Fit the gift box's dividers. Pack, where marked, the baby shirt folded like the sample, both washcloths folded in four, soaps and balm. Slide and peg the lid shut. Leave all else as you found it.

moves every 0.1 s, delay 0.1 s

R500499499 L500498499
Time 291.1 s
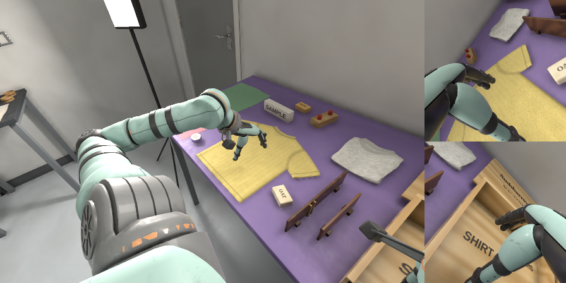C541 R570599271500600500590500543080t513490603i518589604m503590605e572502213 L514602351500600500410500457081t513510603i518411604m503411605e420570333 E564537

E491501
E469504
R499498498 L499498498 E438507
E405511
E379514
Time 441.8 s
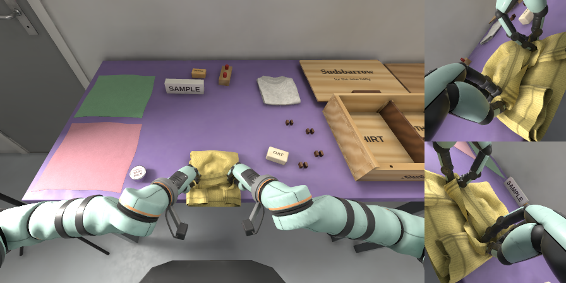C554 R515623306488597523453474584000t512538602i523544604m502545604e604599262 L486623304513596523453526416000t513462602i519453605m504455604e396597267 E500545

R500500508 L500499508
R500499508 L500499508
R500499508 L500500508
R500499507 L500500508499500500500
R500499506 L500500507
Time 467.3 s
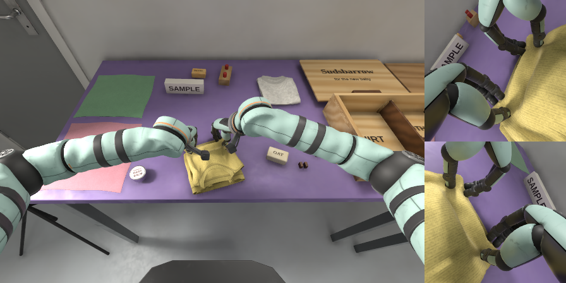C554 R506624340500600500435500576018t513525604i518556606m503556605e588583289 L484624333500600500484500401018t513475604i518444606m504444605e408581289 E500545

R499500501t500488500i500504499m500504500 L500499501t500512500i500497499m499497500
R500498500t500490500i500499500 L500498500t499509500m500501500
R501496499t500493501m500499500 L500496499
R501493498i500498501 L500492499i500502500
R500489498t500499501 L500489499t500501500
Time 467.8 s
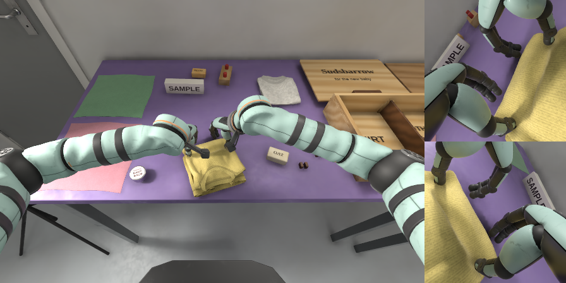C554 R506623340500600500435500576037t513512604i517562605m503561605e587582289 L484622334500600500484500401037t512488604i518439605m503439605e408580289 E500545

R500488499 L500488499t500498500
R500489499t500505500i500499500 L500489499t500495500
R500493499t500506500 L500493499t500494500
hold
hold
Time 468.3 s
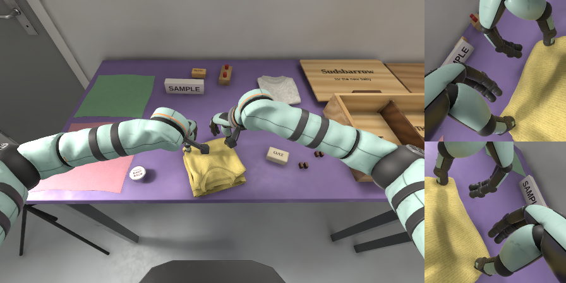C554 R506619340500600500435500576032t513516605i517561605m503561605e588580290 L484618334500600500484500401032t512484604i518440605m503439605e408578290 E500545

hold
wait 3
R499499499499500499500 L501499499498500501500
R499500500497500498500 L501500500496500501500
R498501501496501496500 L500502501494500501500
R498502501494501495500 L500503502492500501500
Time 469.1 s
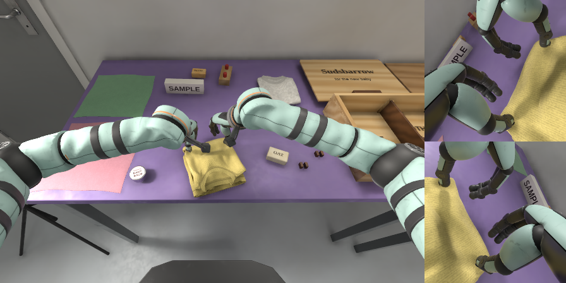C554 R506619341502600497435504576031t513517605i517561605m503561605e585579292 L484619334499600496484496401030t513482604i518440605m503439605e409578291 E500545

R498503501493500494500 L500503502491500501500
R497503501493500494500 L501504502491501501500
R498504501 L501505501
R500505500499500499500 L500505499498500500500
R500505499 L500505498
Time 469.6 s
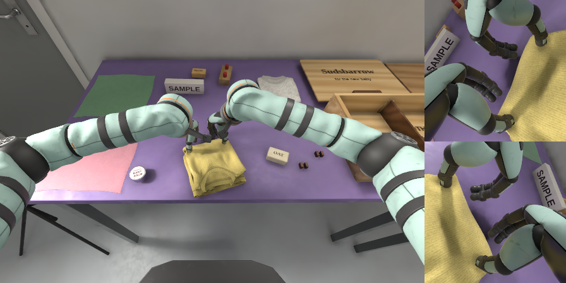C554 R505622341511599487436517575031t513517605i517561605m503561605e581577294 L484622335497598483484483403030t513482604i518440605m503439605e411577292 E500545

R500504498 L500505499
R501503499 L500504499
R501502499 L500502499t500499501
R500501499
hold
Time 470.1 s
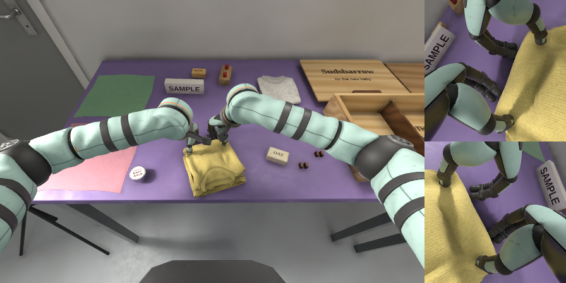C554 R505624341511599487436517575030t513518604i517561605m503561605e580578294 L484625335497598482484482403030t513482604i518440605m503439605e411578292 E500545

Rt500501500
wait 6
Ri501500500
Rt499501500
hold
hold
Rt500501500
Rt500505500i499496500m500497500 Lt500495499i500503500m500503500
R501499498i499495500m500495500 L500499498t500494499m500505500
R502499497t500505500i500495500 L500499496t500494500i500503501
R503499497t500505500i500494500m500495500 L499499495i500503500m500505500
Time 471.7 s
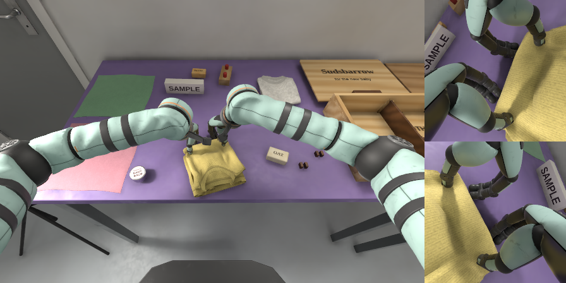C554 R505625341511598487436517575023t512521605i518556605m503557605e581578294 L484624334497598482484482403023t512478604i517442605m503443605e411578292 E500545

R503499496t500505500i500495500m500495500 L499499496t500496500i500504500m500505500
R502499496t500505500i500494500m500495500 L500500496t500496500i500505500
R502499497t500505500i500494500m500495500 L500500496t500496500i500504500m500505500
R502499497t500505500i500494500m500495500 L499499496t500496500i500505500m500505500
R502500497t500505500i500493499m500495500 L499500496t500496500i500506500m500505500
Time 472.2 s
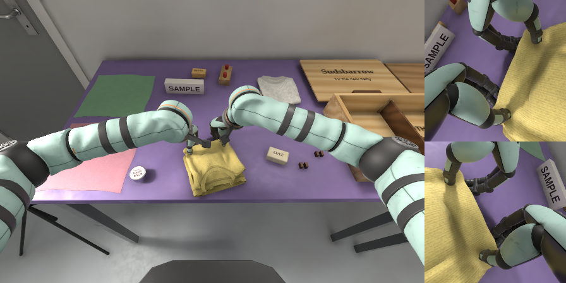C554 R507624340511599487436517575010t513527605i518550606m503550605e582578293 L484624332497598482484482403011t513472604i518447605m503450605e410578292 E500545

R502500497t500506500i500492499m500495500 L499500497t500496500m500505500
Rt500507500i500492499m500494500 Lt500496500i500506500m500505500
Rt500503499i500495499m500494499 Lt500496500i500507499m500506500
Ri499497499m500493499 Lt500495500i500508499m500506499
Rm500492499 Lt500498499i500509498m500507499
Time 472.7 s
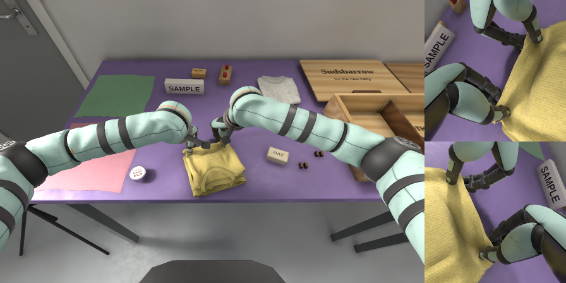C554 R507624339511599487436517575006t513527606i518545606m503545606e583578293 L483624332497598482484482403004t513470605i518452606m503455606e410578292 E500545

Lm500507499
Rt500514496i499490496m501496497 Lt500493498i499506498m500503498
Rt502527490i498482492m501493495 Lt501479493i498512495m501506496
Rt504538482i497476487m501489493 Lt503468485i498519490m501509493
Rt504539480i497476486m501489493 Lt504464481i498523488m501512493
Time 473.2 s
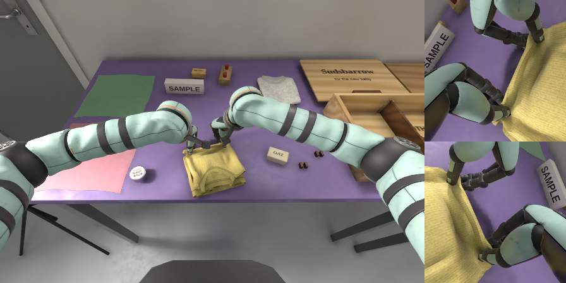C554 R507624339511599487436517575003t514527606i518542606m504542606e583578293 L483624332497598482484482403000t513470605i517456606m503457606e410578292 E500545

hold
Ri496476486
Li498523487
Lt504465481
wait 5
R501498500 L500498499501500500500
R501494500501500502500 L500494499502500500500
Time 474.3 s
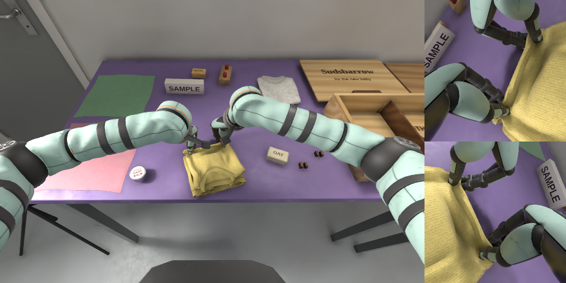C554 R507624339511598487436517575002t514528605i518543606m503543606e583578293 L483624332497598482484482403000t514469605i518455606m505457606e410578292 E500545

R501490499501500503500 L499490499503500499500
R501487498502501503500 L499487498503500498500
R501484498502501503500 L500485498504500497500
R501483498502501504500 L500483499504501497500
R501482498502501503500 L499483499503502498500m500513492
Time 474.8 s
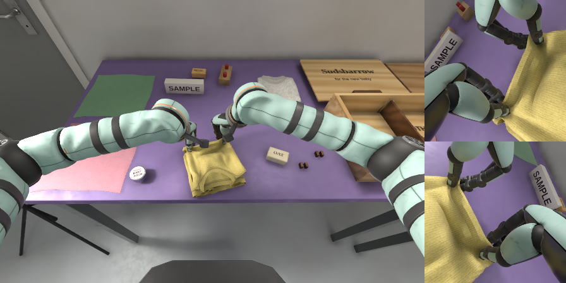C554 R507619338506599489436513576002t513528605i518543606m503543606e585577292 L483619332500599488483488402000t514469605i518455606m505457606e408577291 E500545

R501483497501502502500 L500483499502502499500
R502483498501503501500 L500483499502502500500
R502483498502503501500 L501483499502503500500i498524487
R502483497502503501500 L501483500501503500500
R502482497501503500500 L501483500501503501500
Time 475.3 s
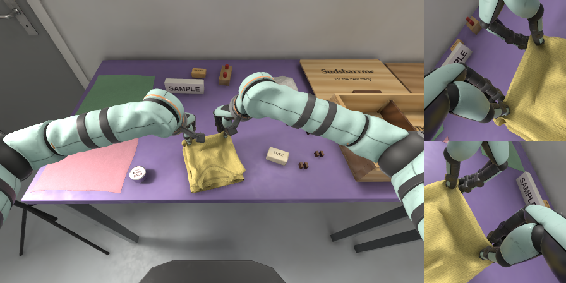C554 R508609338502600492440507579002t513528605i518543606m503543606e589572293 L484609332502600492478493403000t514468605i518455606m503458605e406572292 E500545

R501482497501503500500 L500483499502503501500
R501483497501503500500 L500483499502503500500
R501483497501503500500 L500482500501503500500
R502483496501503500500 L501483500501503500500
R502483496501503500500 L501483499501504500500
